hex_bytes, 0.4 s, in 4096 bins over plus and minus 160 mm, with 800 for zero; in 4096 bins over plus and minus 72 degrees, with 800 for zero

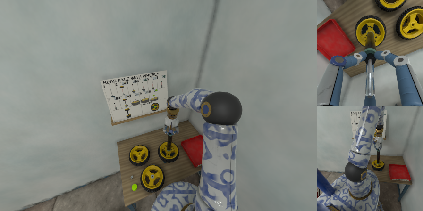R 83 626 485, 1 100 -1, -79 1 61, 19, tips 0 -17 146, 16 10 147, -15 9 146. Base. Camera 1572, 0 63 78, 100 0 0

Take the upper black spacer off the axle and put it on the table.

8048027E1800800800FB78008277F27C97DB7E08307E17E6800800800
